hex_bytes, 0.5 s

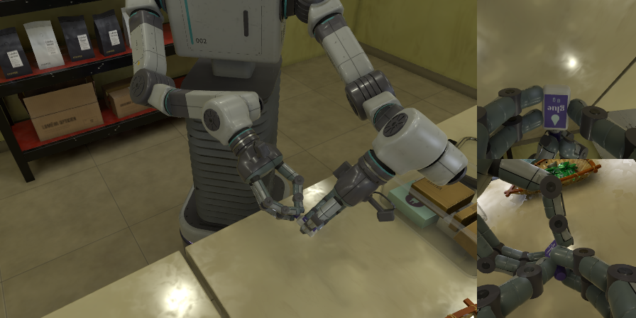R 98 515 493, 57 49 -66, -81 23 -53, 0, tips 0 -8 145, 12 3 145, -12 10 147. L 128 530 468, -60 80 -5, -48 -41 -77, 18, tips 0 17 145, 12 -18 146, -12 -18 146. Camera 610, -1 62 78, 100 2 0

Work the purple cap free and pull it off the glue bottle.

802800805800800800FFF8007B483480083081980081A813800800800800800800F91800800800800800800800800800
